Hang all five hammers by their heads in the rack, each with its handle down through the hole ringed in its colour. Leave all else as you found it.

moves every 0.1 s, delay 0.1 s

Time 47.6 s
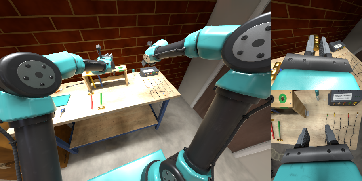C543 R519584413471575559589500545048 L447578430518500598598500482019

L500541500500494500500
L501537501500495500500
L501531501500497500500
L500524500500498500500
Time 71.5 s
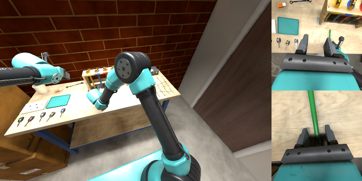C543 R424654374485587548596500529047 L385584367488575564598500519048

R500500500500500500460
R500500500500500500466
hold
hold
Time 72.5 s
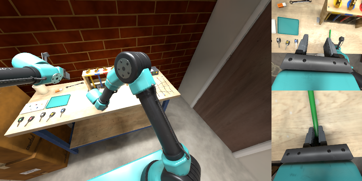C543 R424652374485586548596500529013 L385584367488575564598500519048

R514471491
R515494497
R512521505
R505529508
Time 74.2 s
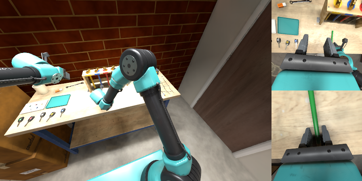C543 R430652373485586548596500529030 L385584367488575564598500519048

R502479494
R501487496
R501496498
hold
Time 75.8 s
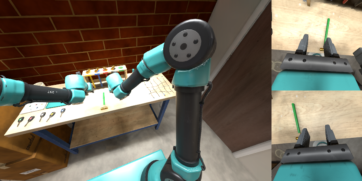C543 R463621377483584552595500531048 L414619369486583554597500525048

R542478514502499501500 L534539502496498499500
R536481511 L529534502497498499500
R529485509501500500500 L523526502498499499500
R516492505 L513515501
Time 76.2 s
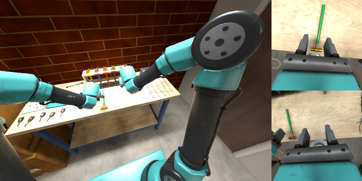C543 R479613382481582553595501532048 L427634370485586550596500528048

R505498502 L504505500499500500500
R500500500
hold
L500502501
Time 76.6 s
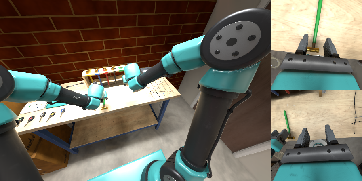C543 R485610384481582554595500532048 L432639370485587548596500529048

L499511503
L497520506
L495527508500501500500
L496530508
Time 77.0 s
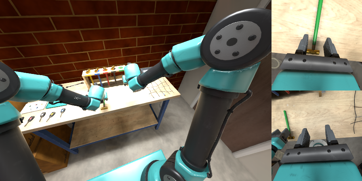C543 R485610384481582554595500532048 L431643371485587548596500529048

L497525507
L498517505
L499509502
hold
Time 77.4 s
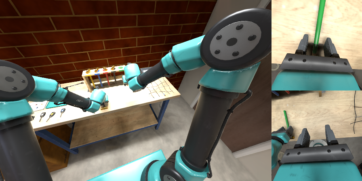C543 R485610384481582554595500532048 L430654374486587548596500528048

hold
L500502500500500500460
L500502500500500500460
L500502500500500500460
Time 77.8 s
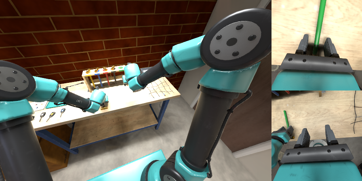C543 R485610384481582554595500532048 L429654374486586548596500528043

L500502501500500500461
hold
L501502501
hold
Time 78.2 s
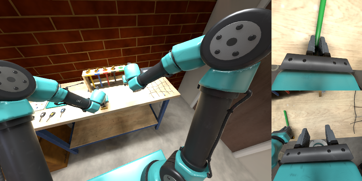C543 R485610384481582554595500532048 L430654374486587548596500528014

hold
R500502499 L500500500
R501511492494499500500 L500493498
R501521483487497501500 L501483495
R500527475484496504500 L503470492500497498500
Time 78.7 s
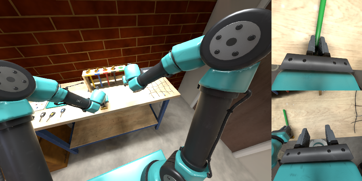C543 R485612383481584551594501533048 L430654374486586548596500528013

R498529470484495505500 L504464491499494497500
R495527468485495506500 L503471494498491495500
R493524467486495508500 L502482498498487494500
R492521469488496509500 L501489500498487494500
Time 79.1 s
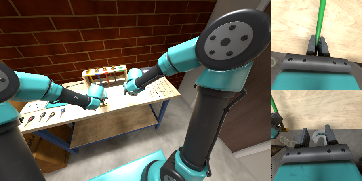C543 R484623371472591529591516537048 L431641371486588546593496535013

R490517471491497509500 L501491500499489495500
R489516472493498508500 L500492501499490495500
R487515472494499509500 L501492500498489494500
R477515471496503512500 L502490500498486493500
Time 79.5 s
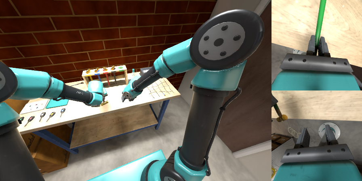C543 R480631358459590515586533538048 L431637371486589542585489552013

R470512475499508514500 L502488501498484492500
R471504488502510514500 L502488501498484492500
R473495500505510514500 L501488501498483492500
R476491505506510515500 L502487501498483492500
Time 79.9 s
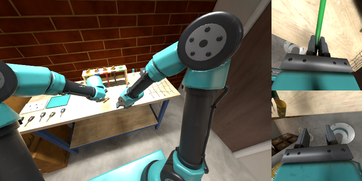C543 R469636349443580518581550530048 L432632371487592537570482569013

R480489506506511515500 L502487501498483491500
R484488506506511515500 L501487501498483491500
R486487506506511515500 L502487501498484492500
R489487506506511515500 L502487501498484492500
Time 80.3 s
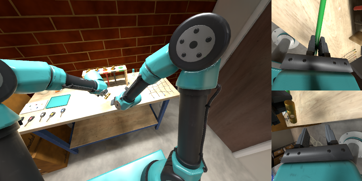C543 R460631351432564535573565523048 L432627372491594531547476585013

R491486506506512514500 L502487501498483491500
R494485506507512514500 L502487501498483491500
R497485505508511513500 L502487501498483492500
R501485504509511512500 L502487501498484492500
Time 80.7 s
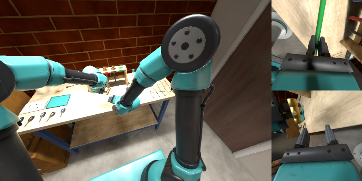C543 R456625354428545553561577518048 L433621372495596527521475594013

R504483504510512512500 L502487501498484491500
R507483503511512511500 L502487501498483491500
R510483502512512508500 L502488502498483491500
R514483499513512505500 L502487502498484492500
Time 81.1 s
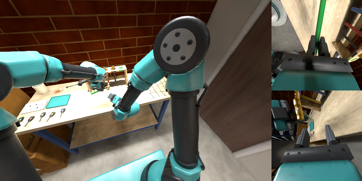C543 R458618356432524570550584520048 L434616373501597523493477597013

R517483498514512503500 L502488501498484492500
R518483496515513502500 L502489501499486493500
R516483498515513502500 L501491501499490494500
R510482502515512502500 L500495500499495497500
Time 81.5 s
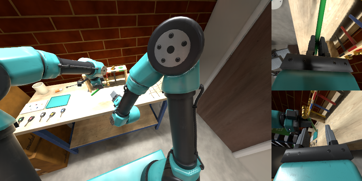C543 R465610355446505584550582528048 L435611374507597522468481593013

R500481509514512501500 L500499500500498499500
R483481520511510501500
R470484527508507501500
R469489525
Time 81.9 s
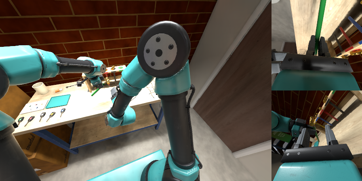C543 R466603357459488590554577534048 L435610374508597522463483591013

R476494518502501500500
R487497510 L500499500
hold
hold
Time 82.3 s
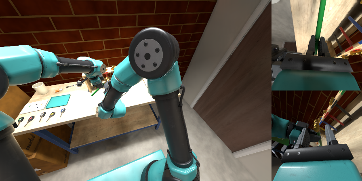C543 R454599367464482591555575537048 L435610374508597522463483591013

hold
R498496508500500499500
R496492517501500498500
R494492519
